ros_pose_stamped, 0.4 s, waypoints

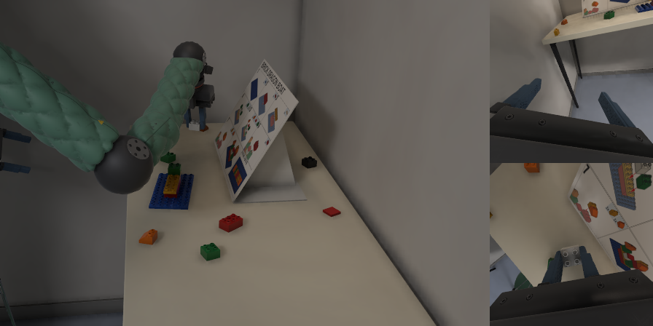R 774 13 888, 16 19 -97, 77 -64 0, 31. L 327 242 771, 93 0 -37, -18 -88 -43, 110. Base. Camera 188 -1499 1471, 41 82 -40, 90 -43 3
right_pose: {position: {x: 0.7741, y: 0.0129, z: 0.8883}, orientation: {x: -0.897, y: -0.423, z: -0.116, w: 0.054}}
right_gripper: {position: 0.0308}
left_pose: {position: {x: 0.3274, y: 0.2419, z: 0.7710}, orientation: {x: -0.803, y: 0.200, z: -0.545, w: 0.135}}
left_gripper: {position: 0.1100}
base: {forward: 0.0000, left: 0.0000, turn_left: 0.000}

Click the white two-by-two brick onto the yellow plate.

right_pose: {position: {x: 0.6927, y: -0.1117, z: 0.8834}, orientation: {x: -0.863, y: -0.488, z: -0.116, w: 0.066}}
right_gripper: {position: 0.0210}
left_pose: {position: {x: 0.3274, y: 0.2411, z: 0.7714}, orientation: {x: -0.803, y: 0.200, z: -0.545, w: 0.135}}
